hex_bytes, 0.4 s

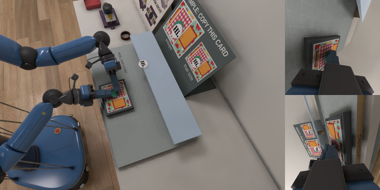R -135 709 354, 88 37 30, -35 93 -12, 0. L -96 702 377, 30 53 -79, 19 -85 -50, 0. Base. Camera 1630, 3 90 44, 100 -3 0

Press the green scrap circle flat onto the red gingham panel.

80780E803800800800FFF80077C883800800800FFF800800800
